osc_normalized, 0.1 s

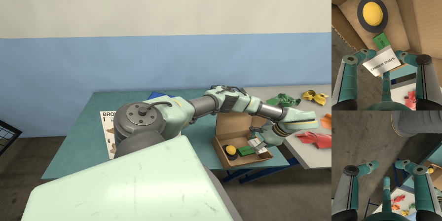R 337 -293 389, 0 0 -100, 34 94 0, 44, tips 0 -30 147, 26 15 147, -26 15 147. L 607 150 120, 1 9 -100, 12 99 9, 51, tips 0 30 145, 30 -19 146, -30 -19 146. Base. Head 69 48. Camera 55 72 688, 23 63 -74, 94 -35 0

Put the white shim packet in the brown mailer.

[0.000, 0.000, 0.000, 0.000, 0.000, 0.000, 0.37, 0.000, 0.000, 0.000, 0.000, 0.000, 0.000, 0.000, 0.000, 0.000, -0.002, 0.025, -0.052, -0.016, 0.014, 0.013, 0.48, 0.000, 0.000, 0.000, 0.000, 0.000, 0.000, 0.000, 0.000, 0.000, 0.000, 0.000, 0.000, 0.000, 0.000]
